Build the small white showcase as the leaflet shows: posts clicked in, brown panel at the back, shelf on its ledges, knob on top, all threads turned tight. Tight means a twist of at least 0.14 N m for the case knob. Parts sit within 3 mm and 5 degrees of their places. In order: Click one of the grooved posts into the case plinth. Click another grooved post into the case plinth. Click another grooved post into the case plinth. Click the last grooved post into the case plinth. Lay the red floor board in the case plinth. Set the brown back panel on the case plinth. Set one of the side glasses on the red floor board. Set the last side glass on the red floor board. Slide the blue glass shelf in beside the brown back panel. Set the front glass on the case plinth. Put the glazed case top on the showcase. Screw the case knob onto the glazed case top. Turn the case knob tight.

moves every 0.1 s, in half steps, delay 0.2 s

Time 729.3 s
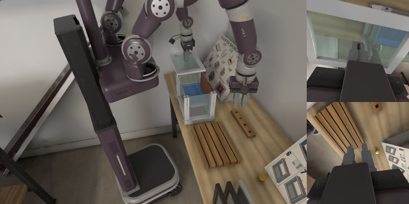C539 R575643402501600500598499482020e541524405 L535644507499600501511501401005e500527504

L510498412
L511496410
L511498410
L508500414
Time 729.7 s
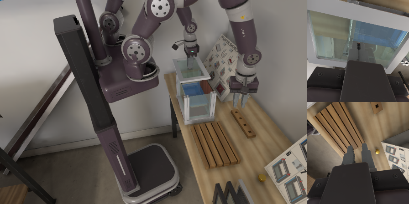C539 R575643402501600500598499482020e541524405 L538644488499600501510501400005e501528492

L509504422
L506514448
L502520478
L499514494
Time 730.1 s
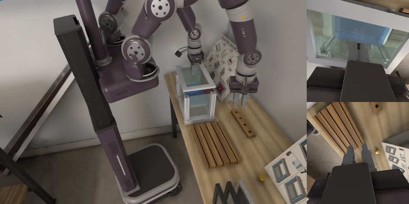C539 R575643401501600500598499482020e541524405 L539647472499600501510501400005e502532482

hold
hold
hold
hold
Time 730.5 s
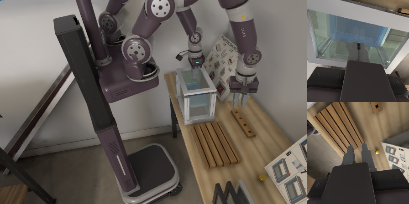C539 R575643402501600500598499483020e541524405 L540649471499600500510500400005e503533481

hold
L498498502
L498500502500498500500
L498502502
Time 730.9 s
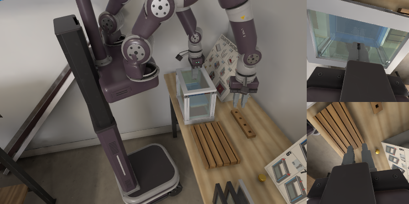C539 R575643402500600500598499482020e541524405 L540649471499600500510501400005e503534481

L498504502500498500500
L498504502
L498504502
L498506502
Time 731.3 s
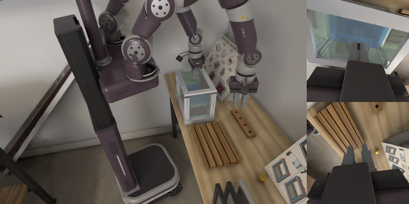C539 R575643402501600500598499482020e541524405 L540651471499600501511501401005e504535481

L498506502
L498504502
L498502502
L498502502
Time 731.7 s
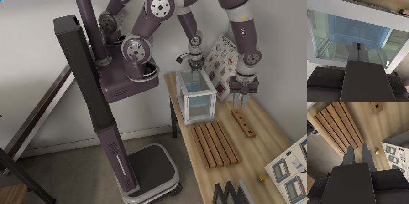C539 R575643402501600500598499482020e541524405 L540653471499600501511501401005e504537481

L498502502
hold
L496502501
hold
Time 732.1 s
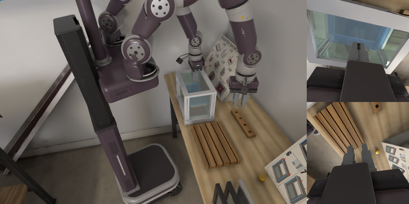C539 R575643402501600500598499482020e541524405 L540653471499600500511501401005e505537481

L498496502
hold
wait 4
R499504494500508498530 L496498499500500500511
R503514484500518498500 L496496499
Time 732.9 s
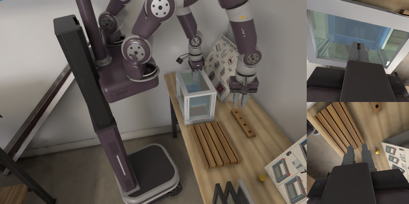C539 R575643402501600500598499482020e541524405 L540653472499600500511501401005e505537481

R507522475500528498500 L498486500
R508526469499534496500 L497472504
R508526467499536494500 L489456514
R506526467499536494500 L479446527
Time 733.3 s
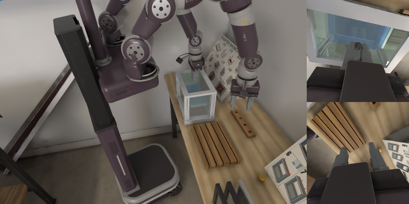C539 R577647397502600500594498466050e543529402 L540651471499600500511501401016e504535481

R508526467499536494500 L466462549
R508528467501536496500 L454482569
R510528467501536496500 L449494578
R510526467499536494500 L448498580
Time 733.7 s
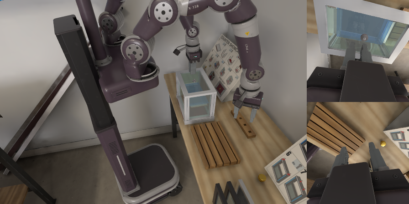C539 R579654388505600499579495439050e545535396 L533642482499600500511500401016e498526488

R508526467499536494500 L447500577
R509526465499536494500 L447500577
R509528465501536494500 L446500579
R508528467501536494500 L446500579
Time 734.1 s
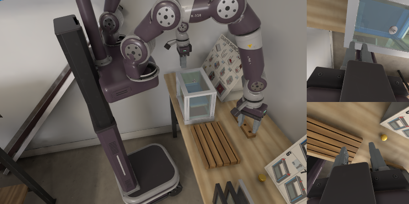C539 R582660382508600498561493421050e547541391 L524642497499600500511500401016e494522499

R508526467501536494500 L446500579
R509526465501536494500 L446500579
R511528465499536494500 L446498579
R509528465501536494500 L446498579
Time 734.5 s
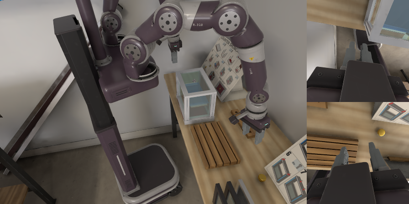C539 R584667374511599496536493407050e548549386 L513642514499600499511499401016e489520511

R508526467501536492500 L447500577
R508526467501536492500 L452500572
R508528467501536494500 L463500554
R509528465503536494500 L475500534
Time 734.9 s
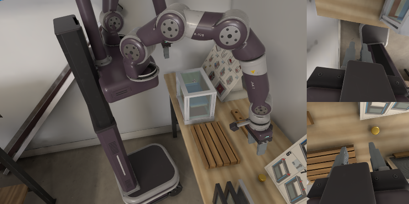C539 R587674366514599494509493401050e548556382 L503642530499600499511499401016e483519522

R509528465503536494500 L486500518
R508528467503536494500
R509528465501536492500
R508528467501534492500
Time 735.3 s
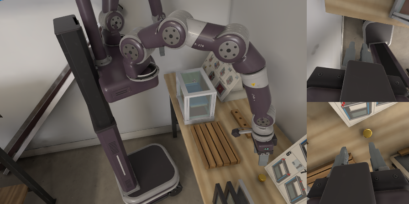C539 R589681358516598492480496402050e548565377 L499642537499600499511500401016e481519526

R506538471503530494500
R504546476503524496500
R502544488501514496500
R501532496
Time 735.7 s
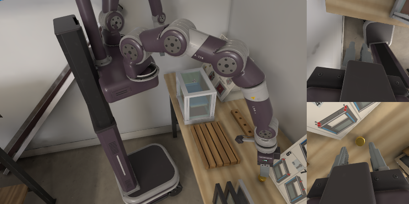C539 R591689351518598491456499410050e547576374 L499642537499600500511500401016e481519525

R498516502
R498502502498500500500
hold
hold
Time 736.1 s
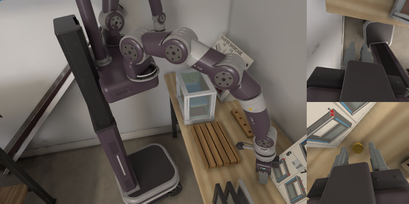C539 R592695350519598490453500412050e547581375 L499642537499600500511500401016e481519525

R498504502500500498494
R499514504502500498500
R500520502
R498522500
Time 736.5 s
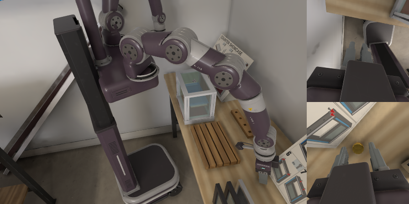C539 R592696350519598490452500412044e547583375 L499642537499600500511500401016e481519525

R496520501
R498512502
R500504502
hold
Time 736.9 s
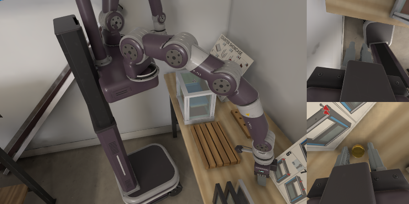C539 R592702350519598491452501412044e546589375 L499642537499600500511500401016e481519525

hold
R498496500500500500460
R498496500500500500460
R498498500500500500470
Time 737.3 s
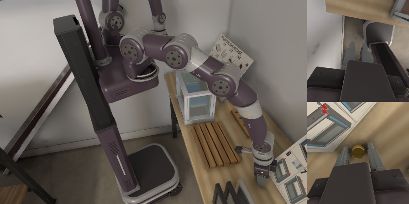C539 R592702350519598491452501412043e546589375 L499642537499600500511500401016e481519525

hold
hold
R498496502
hold
hold
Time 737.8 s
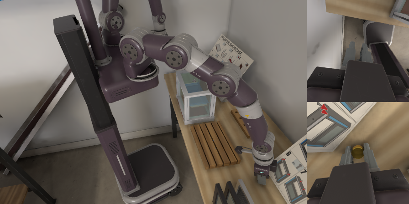C539 R592702350519598491452501412028e546589375 L499642537499600500511500401016e481519525

hold
R498482502
R498466502
R495448507500498500500
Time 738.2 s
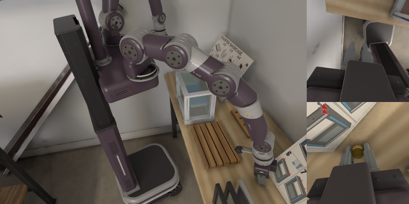C539 R592701350519598490452501412028e546587375 L499642537499600500511500401016e481519525

R491436517500494500500
R483430534500490502500
R476434552498484502500
R468442571498480502500
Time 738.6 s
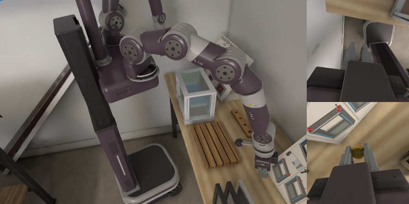C539 R590688354520598491456500410028e548572376 L499642537499600500511500401016e481519525

R464450585499476504500
R463452591499474504500
R462452593500474502500e507436550 Le498500500
R460452592500474502500
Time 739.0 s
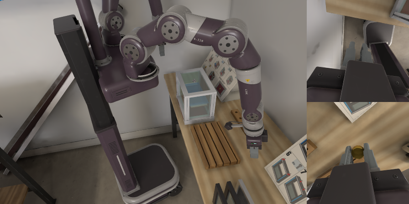C539 R583676371520598492472498404028e548555385 L499642537499600500511500401016e481519525

R460454594500472502500
R462454595500472502500
R462454593500474500500
R462454593502474500500
